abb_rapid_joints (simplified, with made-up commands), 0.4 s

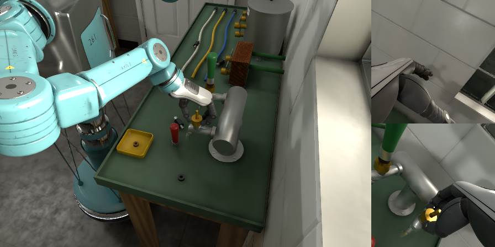R joints 108 65 -113 130 50 -68 81, 456 -264 199, -1 1 -100, 100 -9 -1, 21, tips 14 29 124, 24 66 125, 6 65 125. L joints 77 7 -28 123 30 -102 108, 486 -3 551, 36 -86 -35, -92 -38 -1, 96, tips 15 12 123, 21 -106 124, 4 -106 125. Torso joints 334. Base. Camera 453 -746 704, -4 68 -74, 100 4 -2
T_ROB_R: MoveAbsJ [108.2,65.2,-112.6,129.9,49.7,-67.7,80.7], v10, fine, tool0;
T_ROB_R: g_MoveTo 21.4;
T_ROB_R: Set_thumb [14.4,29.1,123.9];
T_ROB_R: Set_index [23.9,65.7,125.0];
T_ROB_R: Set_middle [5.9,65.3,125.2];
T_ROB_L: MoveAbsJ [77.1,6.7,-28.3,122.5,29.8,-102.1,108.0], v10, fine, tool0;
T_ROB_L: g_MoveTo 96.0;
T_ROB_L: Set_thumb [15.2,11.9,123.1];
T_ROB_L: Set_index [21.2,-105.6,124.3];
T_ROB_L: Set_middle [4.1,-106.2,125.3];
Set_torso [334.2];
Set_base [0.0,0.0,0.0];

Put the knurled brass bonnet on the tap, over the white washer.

T_ROB_R: MoveAbsJ [103.9,45.5,-107.0,120.0,62.5,-102.7,132.9], v200, fine, tool0;
T_ROB_R: g_MoveTo 6.5;
T_ROB_R: Set_thumb [16.4,44.1,119.7];
T_ROB_R: Set_index [22.6,58.0,122.9];
T_ROB_R: Set_middle [6.5,57.8,122.1];
T_ROB_L: MoveAbsJ [77.4,6.6,-28.3,122.3,29.9,-102.1,108.0], v10, fine, tool0;
Set_torso [333.0];
